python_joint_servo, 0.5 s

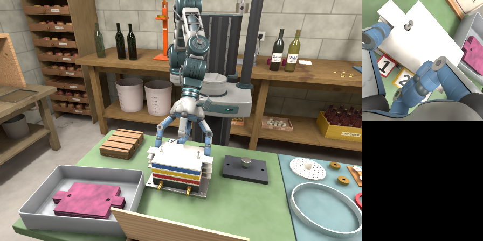R joints 95 -118 28 109 15 8 107, 558 -43 104, 62 -2 -79, -2 -100 0, 138, tips 0 -80 158, -23 0 97, 0 77 157, 14 0 130. Torso joints 545. Base. Camera 1117 77 510, -86 -19 -48, -22 98 1
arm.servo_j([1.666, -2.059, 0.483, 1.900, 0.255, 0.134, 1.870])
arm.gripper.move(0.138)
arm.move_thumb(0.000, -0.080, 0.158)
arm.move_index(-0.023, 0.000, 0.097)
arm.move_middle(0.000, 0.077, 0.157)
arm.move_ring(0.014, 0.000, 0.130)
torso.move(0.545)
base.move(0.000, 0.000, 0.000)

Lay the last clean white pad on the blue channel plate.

arm.servo_j([1.665, -2.058, 0.488, 1.901, 0.254, 0.127, 1.872])
arm.gripper.move(0.157)
arm.move_thumb(0.000, -0.095, 0.155)
arm.move_index(-0.024, 0.000, 0.098)
arm.move_middle(0.000, 0.084, 0.157)
arm.move_ring(0.017, 0.000, 0.128)
